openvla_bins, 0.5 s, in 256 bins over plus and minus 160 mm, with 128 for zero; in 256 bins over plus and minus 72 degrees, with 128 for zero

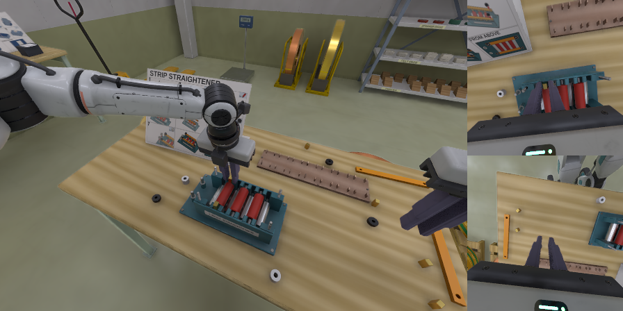R 354 133 345, 0 70 71, -91 -29 28, 18. L -8 63 531, 7 59 80, 91 29 -29, 18. Base. Camera 518, 0 -70 -72

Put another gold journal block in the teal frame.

170 160 147 128 111 111 48 107 102 90 126 126 127 36 128 128 128
